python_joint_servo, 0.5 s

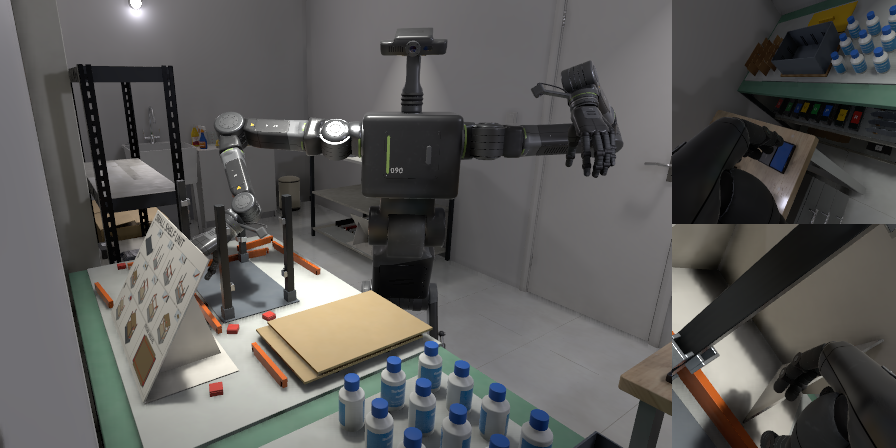R joints 46 98 -86 121 9 -59 97, 316 -564 103, 6 -34 -94, 80 -54 25, 37, tips 15 21 124, 23 73 125, 6 73 126, -10 41 66, -21 39 60. L joints 92 95 -51 131 95 -91 37, 296 370 407, 0 0 -100, -100 0 0, 96, tips 15 12 123, 21 -106 124, 4 -106 125, -13 -107 122, -28 -104 102. Torso joints 388. Base. Camera 1389 -108 598, -95 -8 -30, -8 100 0
right.servo_j([0.801, 1.713, -1.493, 2.104, 0.153, -1.036, 1.700])
right.gripper.move(0.037)
right.move_thumb(0.015, 0.021, 0.124)
right.move_index(0.023, 0.073, 0.125)
right.move_middle(0.006, 0.073, 0.126)
right.move_ring(-0.010, 0.041, 0.066)
right.move_little(-0.021, 0.039, 0.060)
left.servo_j([1.607, 1.657, -0.884, 2.285, 1.658, -1.597, 0.641])
left.gripper.move(0.096)
left.move_thumb(0.015, 0.012, 0.123)
left.move_index(0.021, -0.106, 0.124)
left.move_middle(0.004, -0.106, 0.125)
left.move_ring(-0.013, -0.107, 0.122)
left.move_little(-0.028, -0.104, 0.102)
torso.move(0.388)
base.move(0.000, 0.000, 0.000)

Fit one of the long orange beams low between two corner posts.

right.servo_j([0.844, 1.520, -1.412, 1.989, 0.406, -1.403, 1.682])
right.move_little(-0.021, 0.039, 0.059)
left.servo_j([1.608, 1.658, -0.883, 2.285, 1.659, -1.597, 0.640])
base.move(0.000, 0.000, 0.001)
